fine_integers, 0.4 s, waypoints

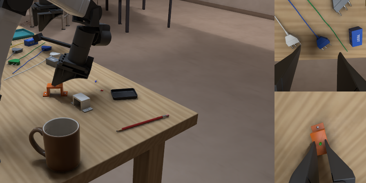R 318 -127 48, -28 15 -95, 51 86 -1, 19. L 396 297 113, 2 3 -100, 5 100 3, 75. Camera 29 -1047 478, 49 75 -44, 85 -53 4
31774,-12662,4803,-7444,-27216,-1077,1911,39639,29717,11305,780,31244,509,7500

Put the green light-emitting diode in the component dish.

31763,-12651,4852,-7444,-27216,-1077,1458,39639,29715,11305,781,31244,509,7500
